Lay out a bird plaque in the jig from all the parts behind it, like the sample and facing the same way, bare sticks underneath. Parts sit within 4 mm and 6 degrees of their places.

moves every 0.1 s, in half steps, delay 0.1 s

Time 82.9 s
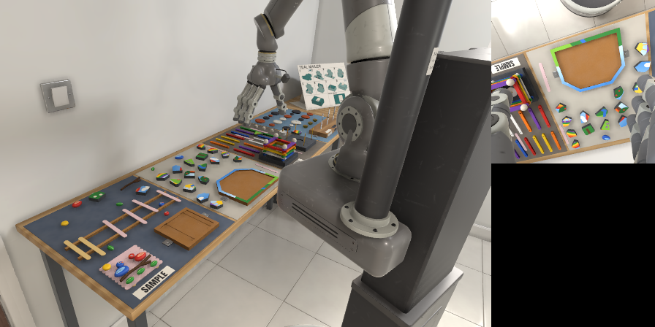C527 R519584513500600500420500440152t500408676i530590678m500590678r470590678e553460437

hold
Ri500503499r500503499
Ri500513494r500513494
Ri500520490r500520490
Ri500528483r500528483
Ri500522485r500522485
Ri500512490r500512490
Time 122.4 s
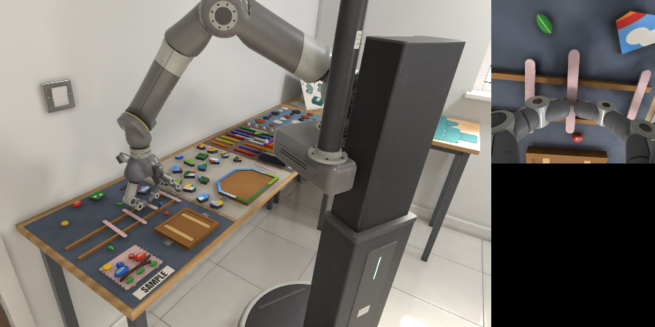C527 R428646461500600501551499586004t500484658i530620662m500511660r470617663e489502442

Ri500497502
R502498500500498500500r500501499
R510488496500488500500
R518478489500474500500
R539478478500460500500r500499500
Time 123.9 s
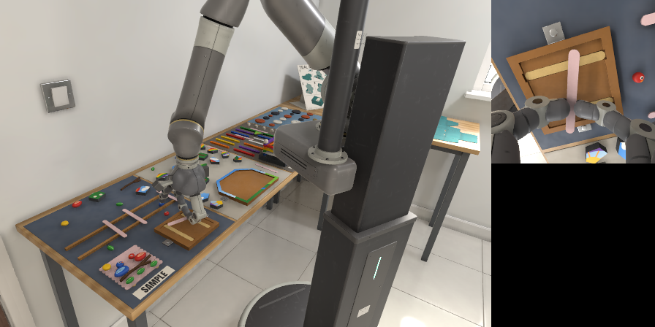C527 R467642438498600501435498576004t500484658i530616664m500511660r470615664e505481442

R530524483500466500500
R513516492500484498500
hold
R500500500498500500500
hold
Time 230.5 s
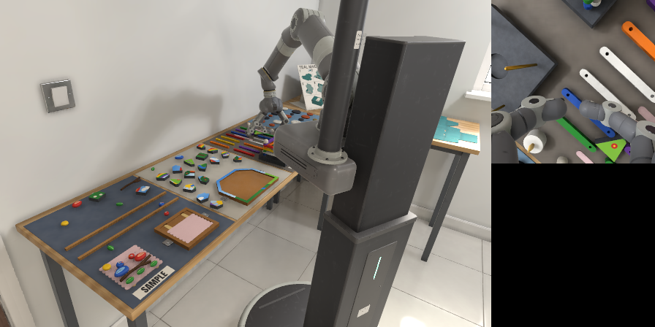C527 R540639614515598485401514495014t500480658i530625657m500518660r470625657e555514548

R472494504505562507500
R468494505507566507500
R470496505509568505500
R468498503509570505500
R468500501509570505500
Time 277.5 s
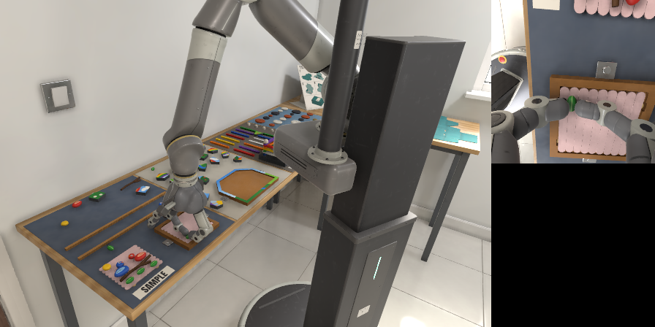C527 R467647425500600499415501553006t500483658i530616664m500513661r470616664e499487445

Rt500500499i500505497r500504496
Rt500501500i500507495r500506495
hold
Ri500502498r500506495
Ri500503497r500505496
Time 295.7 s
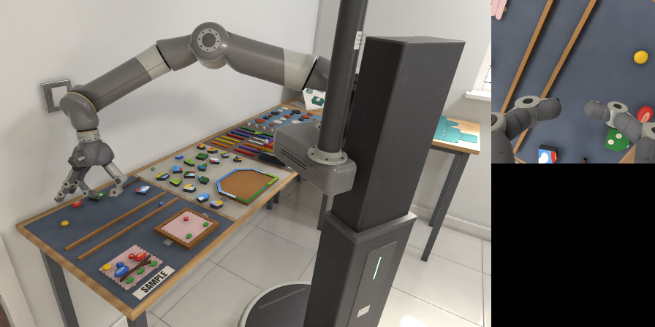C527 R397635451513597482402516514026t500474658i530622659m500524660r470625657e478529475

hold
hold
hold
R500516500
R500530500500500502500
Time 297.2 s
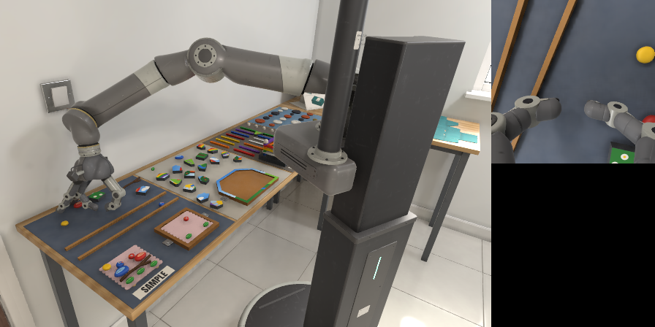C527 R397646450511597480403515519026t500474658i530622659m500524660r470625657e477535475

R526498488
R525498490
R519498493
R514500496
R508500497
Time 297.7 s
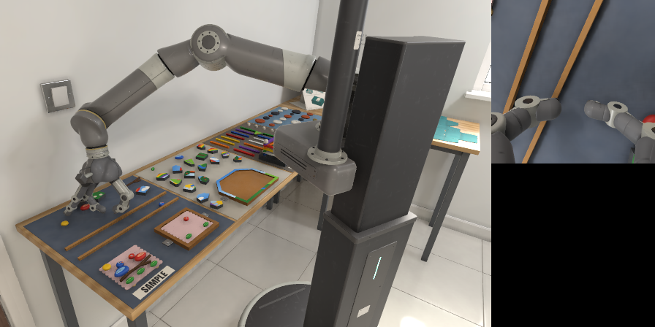C527 R404646447511597480403515519026t500474658i530622659m500524660r470625657e479527477

hold
hold
hold
R504500497
R509500494
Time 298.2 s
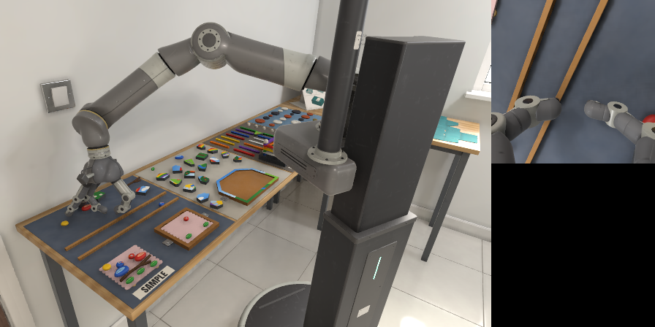C527 R405646447511597480403515519026t500474658i530622659m500524660r470625657e479527477

R515498494e504490510
R519498493
R525500490
R528500485
R528500485
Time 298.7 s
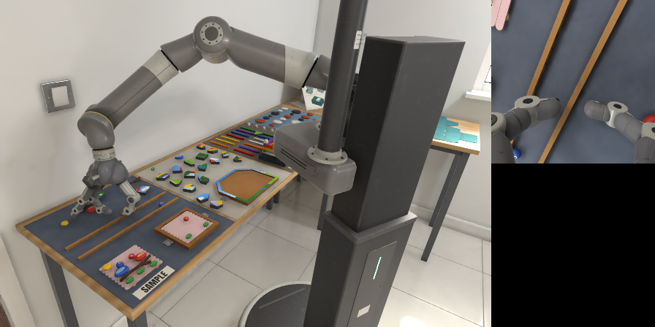C527 R409646445511597480403515519026t500474658i530622659m500524660r470625657e481523479

R525498490
R519498491
R513498494
R506494497
R500488500
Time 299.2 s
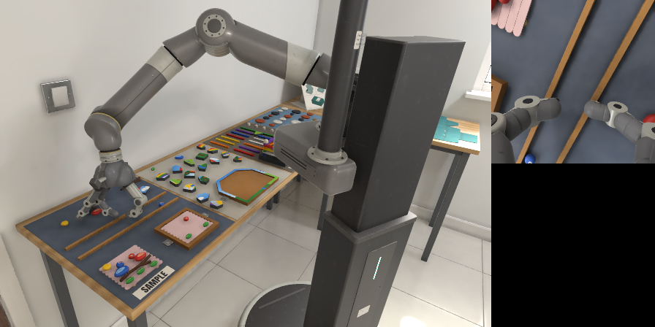C527 R415645442511597480403515519026t500474658i530622659m500524660r470625657e482518479

R498476500
R500470500
R502480500
hold
R500500500
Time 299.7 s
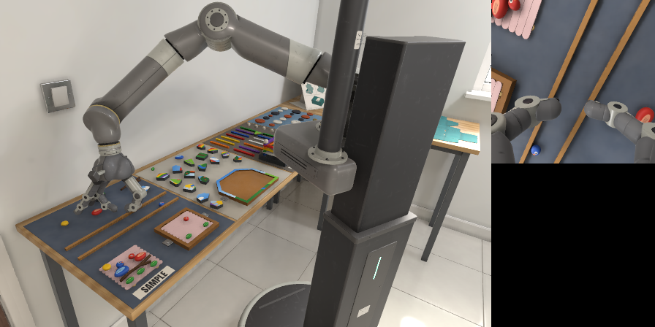C527 R415640442511597480403515519026t500474658i530622659m500524660r470625657e484515479

hold
R498498502
R487492506503508504500
R470486513509518507500
R449486522513530508500
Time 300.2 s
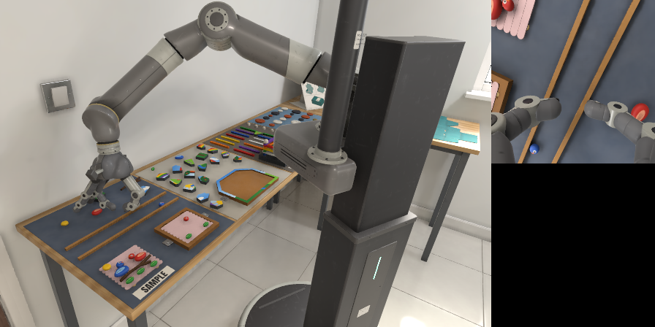C527 R413639443509598481404513523026t500474658i530622659m500524660r470625657e484514479

R430492531518538509500
R421502535522542509500
R422510533522542509500
R441518524519534507500
R464524514515524506500
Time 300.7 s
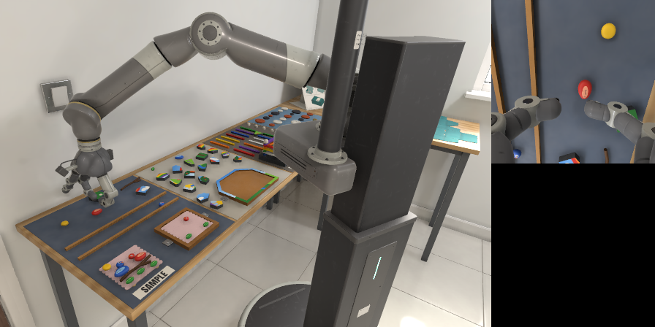C527 R393639452498600498418500558026t500474658i530622659m500524660r470625657e480520468

R485518506509512505500
hold
hold
R502500500500500500500
R500500500
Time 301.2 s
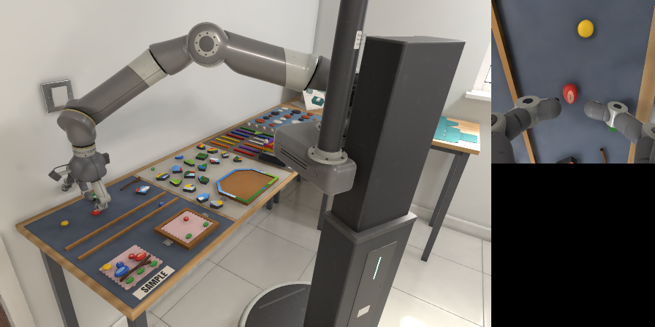C527 R390642453496600503423495564026t500474658i530622659m500524660r470625657e478525463

hold
R502502500
R502518500500504500500
R502532500500506500500
R500530500
R500520500
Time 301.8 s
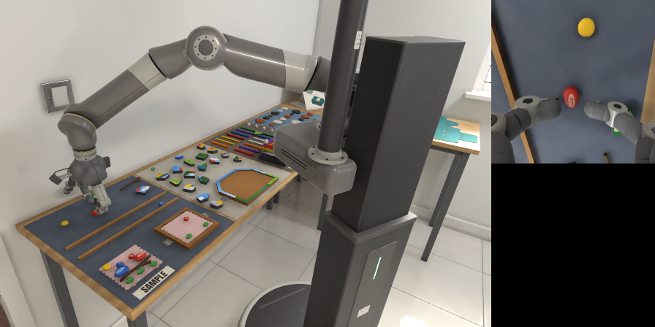C527 R390646453496600503425495566026t500474658i530622659m500524660r470625657e477527463

R500512500
R500508500
hold
hold
Rt500505500i500503497m500496500
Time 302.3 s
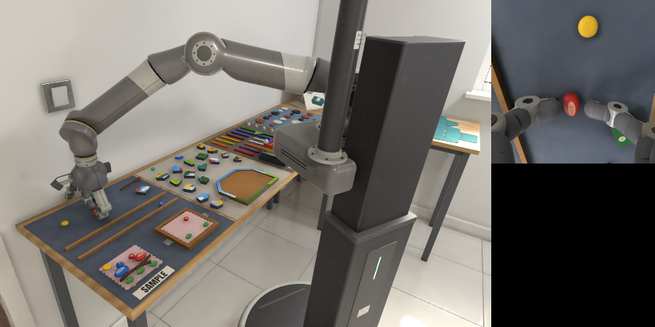C527 R390649453496600503425495566026t500474658i530622659m500524660r470625657e477530462

Rt500506500m500495500
Rm500495500
Rt500504500i500503497m500495500
Rm500495500
Rt500503500m500495500
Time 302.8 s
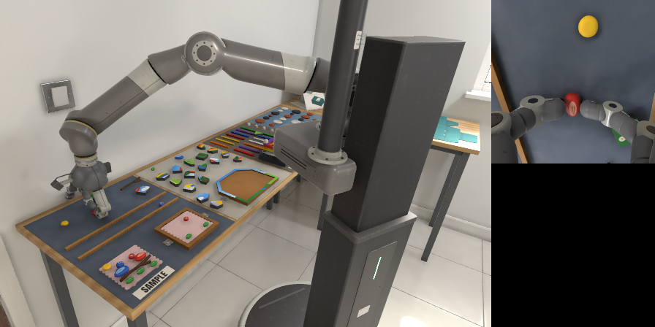C527 R390649453496600503425495566015t500480658i530621660m500518660r470625657e477530462

Rt500499500m500499500
Ri500502498m500498498r500497503
Ri500500499r500494505
Rt500502499i500499500m500497499r500493506
R500498500
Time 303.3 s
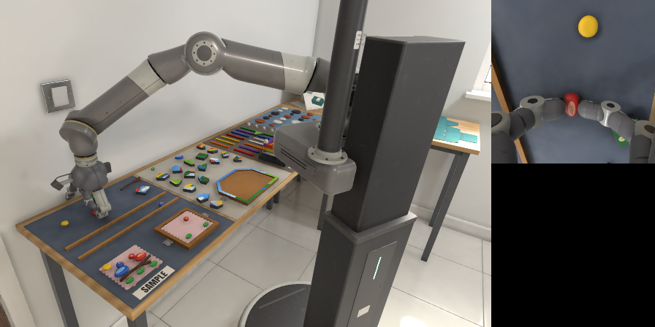C527 R390649453496600503425495566014t500479658i530618663m500516660r470621660e477530462

R500494500m500498500r500496503
R500492500
R502488500i500505496
R502484500
R500488500
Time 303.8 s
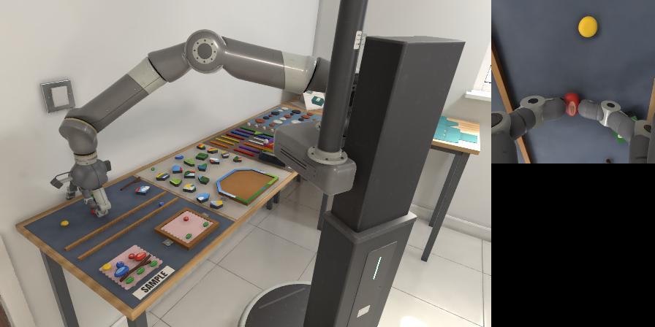C527 R390647453496600503425495566014t500479658i530615665m500516661r470616664e477529462

hold
hold
hold
R506480499
R516462499
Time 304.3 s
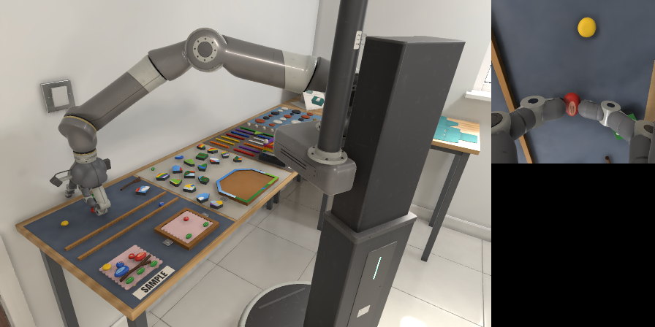C527 R390646453496600503425495566014t500479658i530617664m500516661r470616664e477528462

R546452497500498500500
R576456492
R597470488
R612486488500498498500e544414511
R615494488500496498500e544424509
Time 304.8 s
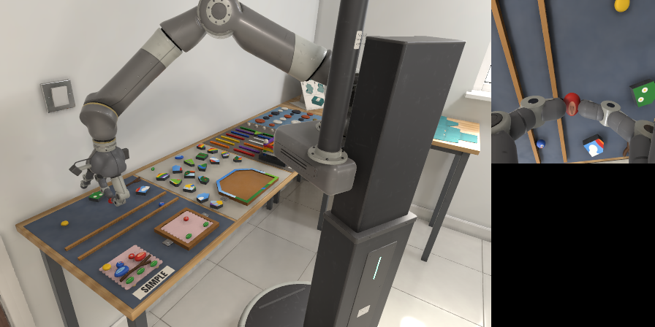C527 R409636451495600503424494565013t500480658i530617664m500516661r470616664e485506464

R615498488
R617500487500498498500
R617500487500496498500
R615500488
R615502488500498498500
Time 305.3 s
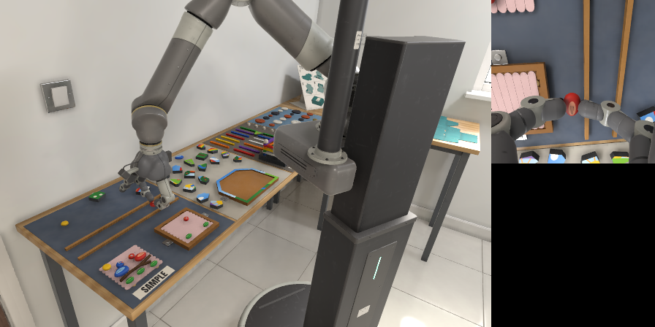C527 R441636447495600503422494563013t500480658i530617664m500516661r470616664e498487463

R610510488
R598518490500498498500
R567530491
R538536496502498498500
R516524499
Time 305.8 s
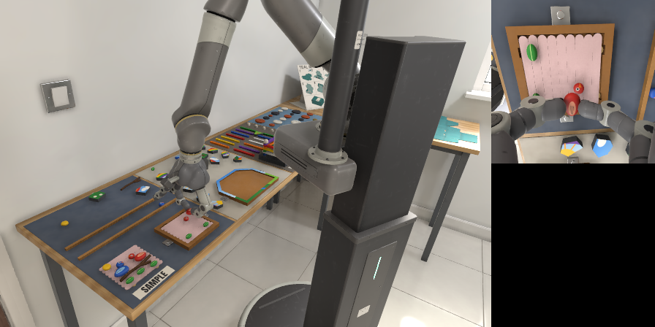C527 R466641445495600503421494561013t500480658i530617664m500516661r470616664e505480456

R504506499500500498500
hold
hold
R500510500490496504500
R502520500485492506500
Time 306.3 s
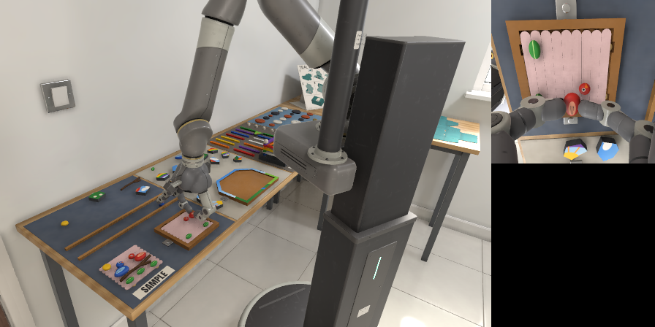C527 R467643444496600502421495561013t500480658i530617664m500516661r470616664e503481455

R502516502488494504500
R502510500t500501499i500502498
R500504498t500501500i500501499m500499500
Rt500499500i500501500m500501500
Rt500498500m500503500
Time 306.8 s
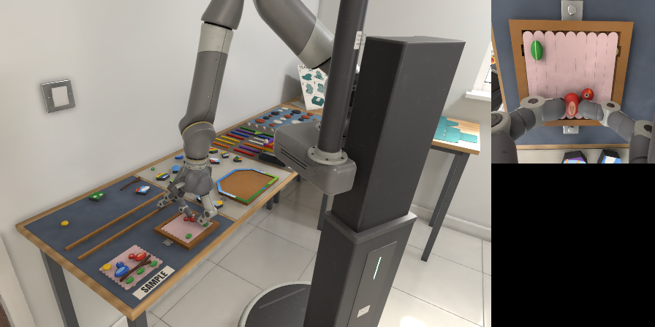C527 R467646444493600495419497558013t500479658i530615665m500516661r470616664e501484461

Rt500497500
Rt500499500i500501499
Ri500499501
Ri500498502
Ri500504497m500501500r500504497
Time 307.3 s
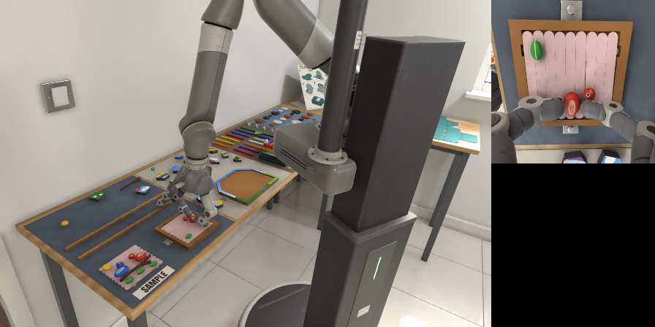C527 R467646444493600495419497558018t500478658i530617664m500519661r470616664e501484461

Ri500505496r500505496
hold
R500496502500498500500
R499480506500490500500
R496462515502478500500t500496500i500502498m500504500r500502498
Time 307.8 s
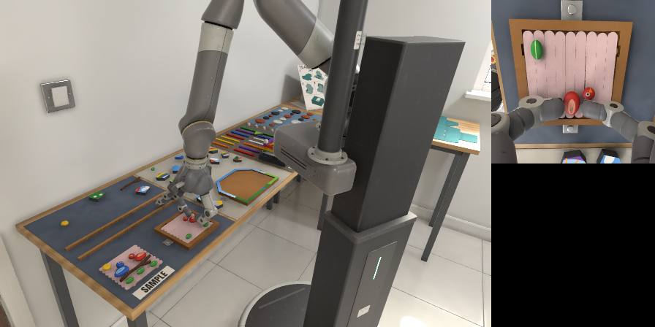C527 R467645445494600495418497557019t500478658i530621660m500520661r470621660e501483461

R488456540504466499500t500494500i500503497m500506500r500503498
R481458568504454497500r500503497
R474472591506446497500i500505496
R472486606506442499500
R471496608506438499500r500505496
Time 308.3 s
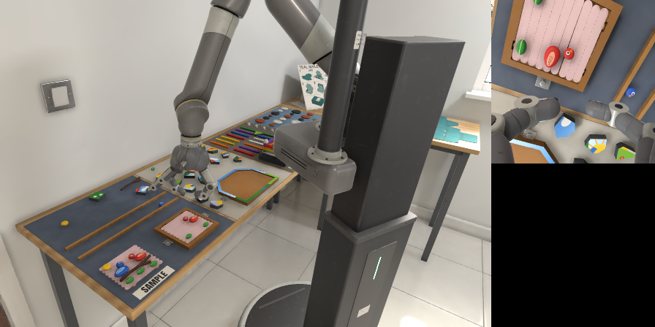C527 R462635462496600498402496519030t500472658i530623659m500525661r470621661e508479479

R469500610508438499500i500501499r500505496
R469500610508440501500
R471500608507438503500
R471500610507438503500e525528579
R471502612507438505500e527532577
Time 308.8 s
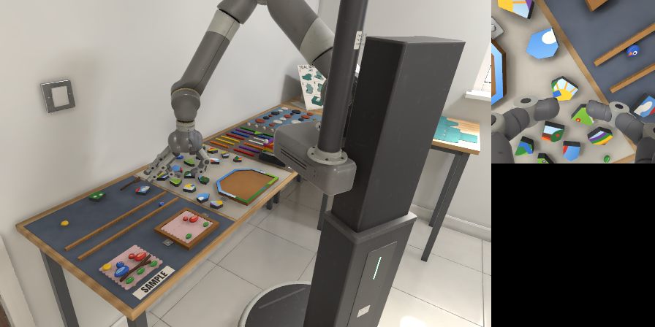C527 R454635493496600501409496460031t500472658i530625657m500525661r470624657e513485501

R469502610505438505500e530532570
R471500608505440505500
R471498608505440507500
R470500606503440508500
R472500604503442506500e540558571
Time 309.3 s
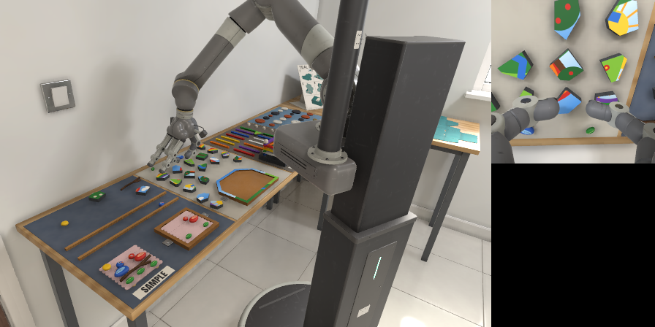C527 R446635520490600502442496418031t500472658i530625657m500525661r470625657e521495522

R472502604503444506500e537562565
R473506599501446508500e529564556
R474514593501446508500e520570547
R480526576501452506500
R488536551501464506500
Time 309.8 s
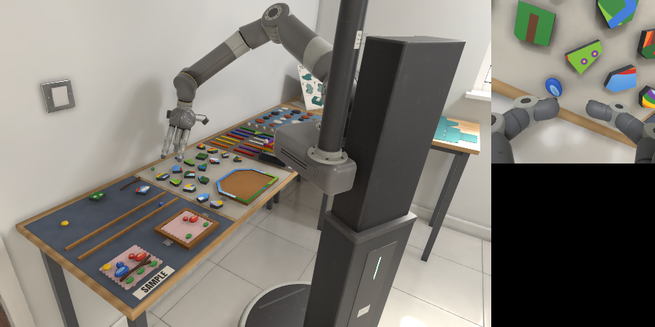C527 R438637551485599495498495400031t500472658i530625657m500525661r470625657e530513539

R494530523501478504500
R497514507502490502500
hold
hold
hold
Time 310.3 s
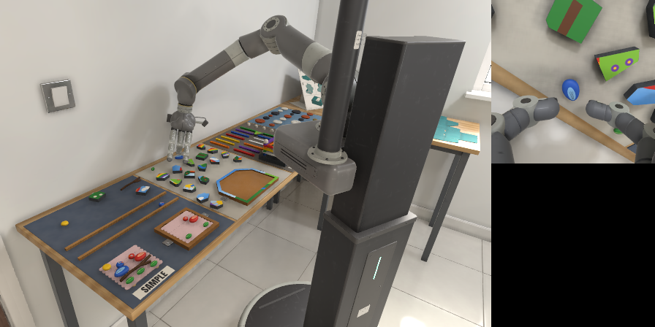C527 R436642555484598493513495401031t500472658i530625657m500525661r470625657e530523542

R502516502494502501500
R502532502488504500500
R502530502
R500520500
R500512498
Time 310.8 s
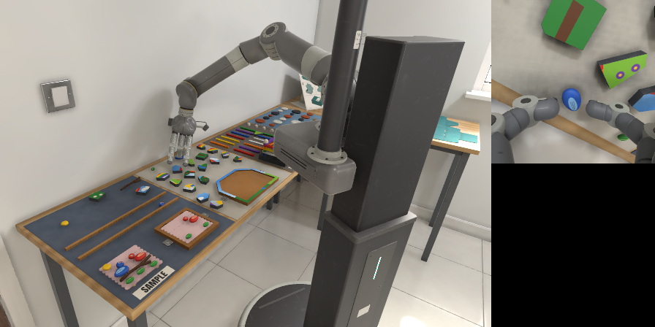C527 R437647556484598488511490401031t500472658i530625657m500525661r470625657e530528544

R500508500
R500504502
hold
Rt500505500m500495500
Rt500506500
Rm500494500
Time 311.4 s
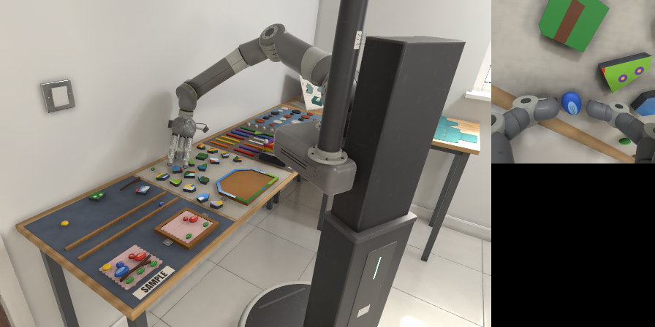C527 R436649556484598488511490401029t500472658i530625657m500525661r470625657e529529544

Rt500504500m500494500
Rm500494500
Rt500503500m500494500
Rt500499499m500498498
Rt500500499i500496503m500498498r500498502
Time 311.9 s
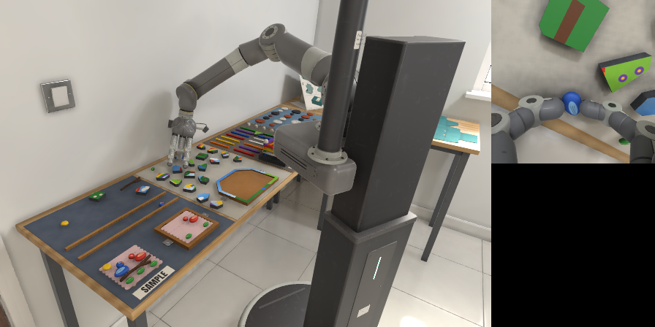C527 R436649556484598488511490401017t500478659i530625657m500518661r470625657e529529544

Ri500495504r500497503
Rt500502499i500494505m500497499r500496503
R500496500i500495504r500497503
R500494500
R500492500i500497502r500496503
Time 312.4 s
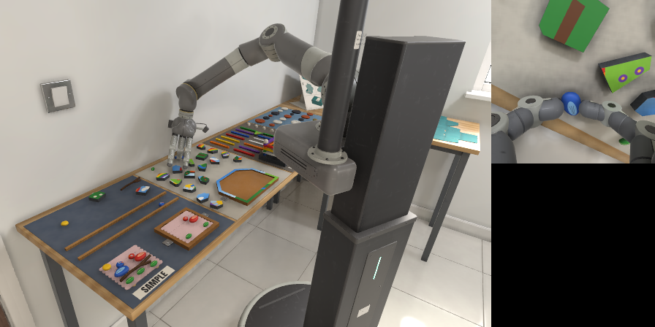C527 R436649556484598488511490401017t500477658i530619662m500517660r470620661e529529544

R502488500r500497502
R502486500
R500490498r500498501
hold
hold
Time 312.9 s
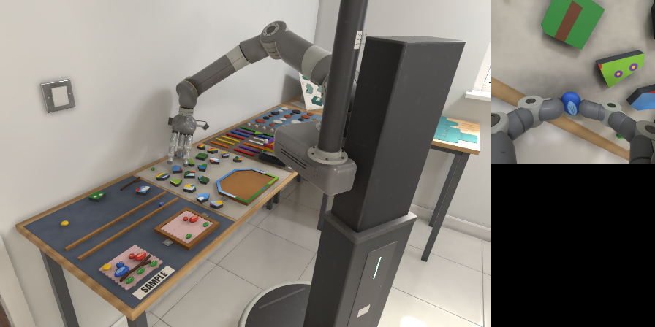C527 R437646556484598488511490401017t500477658i530615664m500517661r470617663e530527544

hold
R503478493500496500500
R505458481500494498500
R510452448502490498500
R515460415501486496500
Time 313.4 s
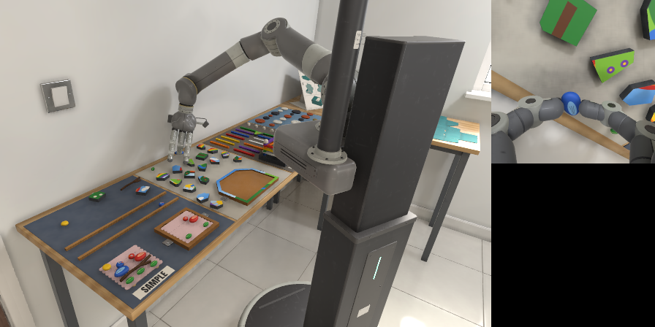C527 R437643554484598488513490401017t500477658i530615664m500517661r470615664e531523543

R519474392501484496500e499450480
R521488381501484496500e492458477
R521496379501484494500e481462473
R521498379501484494500e475466470
R523500379503484495500e472468466
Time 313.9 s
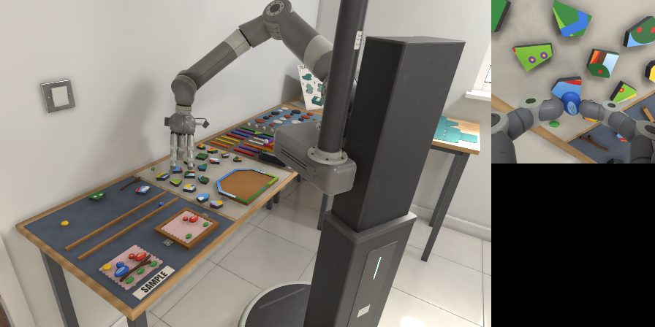C527 R442636528489599488526491404017t500477658i530615664m500517661r470615664e529509537

R523500379503484495500
R521500379501484496500
R521500379501484496500
R523498379501484496500
R523498379501484496500
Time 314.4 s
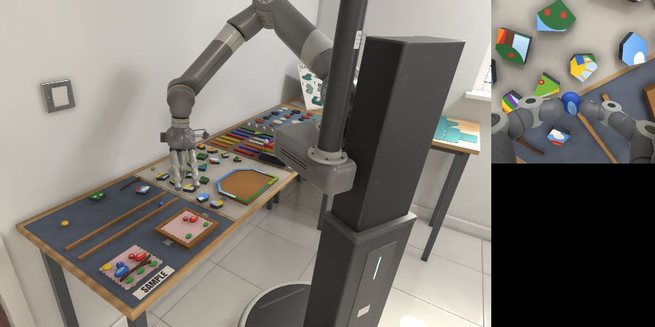C527 R448636494495599490540493409017t500477658i530615664m500517661r470615664e520501525

R521500379503482495500
R523500379503482495500e452494443
R523500379501484496500e454498443
R523500379502484498500e454500439
R522508383504484497500
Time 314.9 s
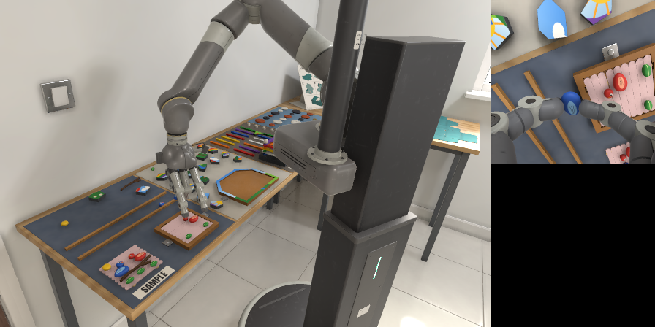C527 R455636456500600493555494417017t500477658i530615664m500517661r470615664e507497508

R519516394504486497500
R512528425502488498500
R509536456500492498500
R505524483
R499506496500498500500
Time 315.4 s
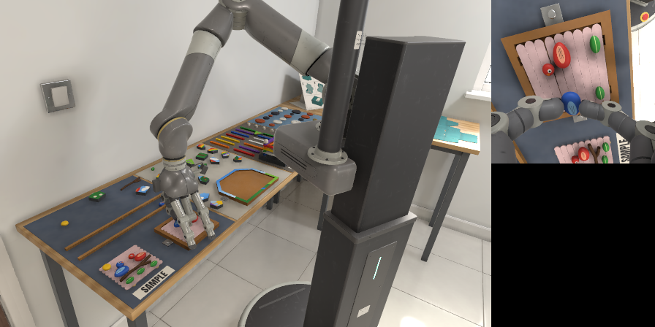C527 R460642432504600496565495424017t500477658i530616664m500517661r470615664e494502492

hold
hold
R502510502
R504518501498500500500
R502516502
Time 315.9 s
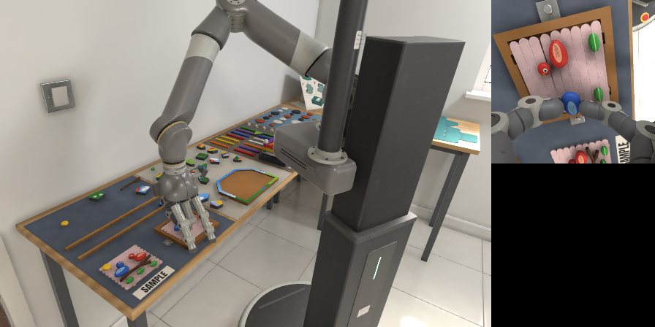C527 R460644431504600496565495424017t500477658i530616664m500517661r470615664e493503492

R500510502m500498499
Rt500501500m500499500
Rt500499500m500501500
Rt500497500m500503500
hold
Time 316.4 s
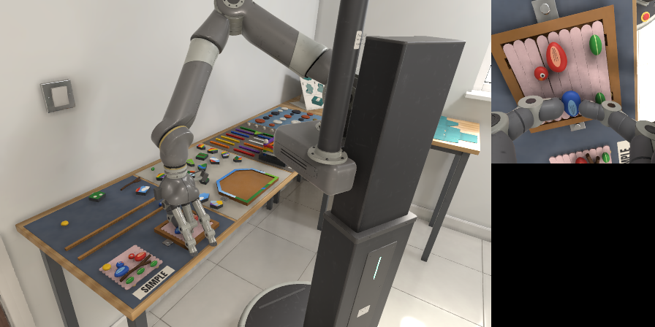C527 R461646431504600496565494424017t500477658i530616664m500517661r470615664e492504492

Rt500499500i500503498m500504500r500503498
R500500500t500501500i500506496r500506496
Ri500507495r500507495
Ri500505496r500505496
Rt500501500i500503497r500503497
hold
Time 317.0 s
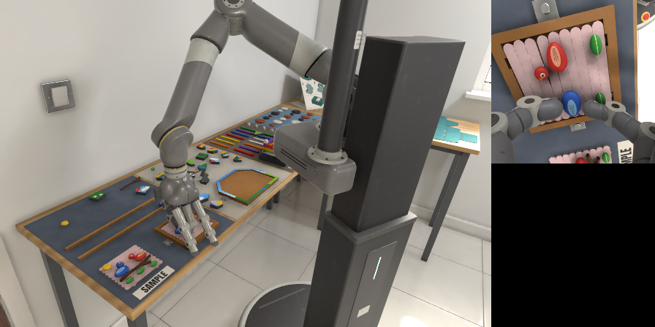C527 R460646431504600496565494424023t500476658i530623659m500521661r470622659e492504492

R500496500
R497480505500504500500i500504496
R490464512500506500500t500499500
R471458535500508500500
R452460556500510500500
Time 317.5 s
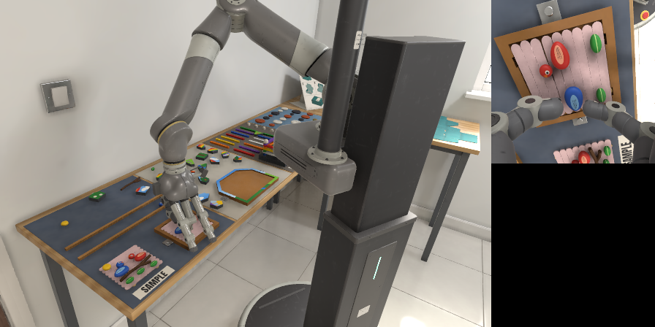C527 R459642433503600495563494423022t500476658i530622660m500522661r470624657e495502493

R437474575500512500500e519504544
R428488582500514500500e511520543
R425498585500514500500e504526536
R427500587502514500500e500528528
R427500587502514500500
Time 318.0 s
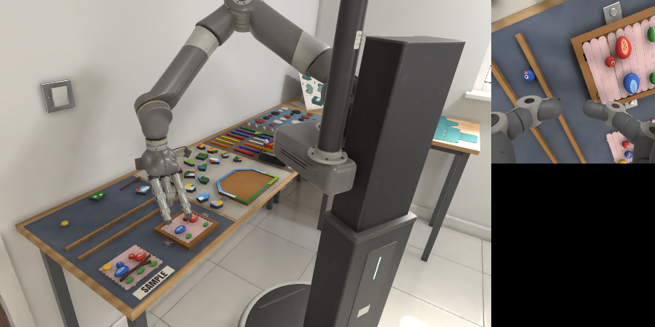C527 R444636450503600495555494417023t500475658i530622659m500522661r470624657e499504504

R427502585500514502500
R425500587500514502500
R427500587502514500500
R425500587502514502500
R427502585500514502500
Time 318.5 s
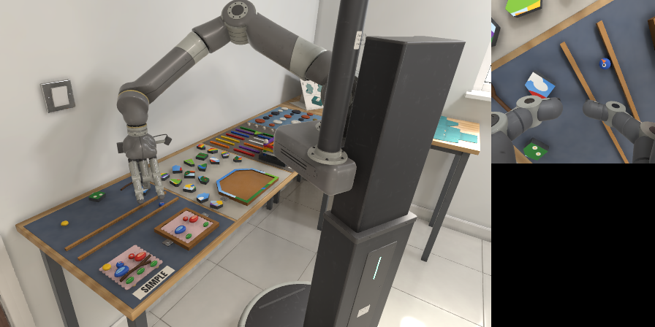C527 R421636477503600495542494409023t500475658i530622659m500522661r470624657e497513509

R430510580500512502500
R438520571502512502500
R457532549502510502500
R476536526502506502500
R490522512
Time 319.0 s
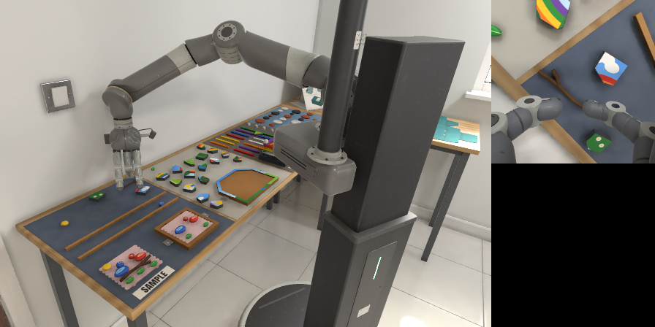C527 R403640497502600494531494405023t500475658i530622659m500522661r470624657e491528508

hold
hold
R502500498
R502504500
R502518500500502500500e503514508
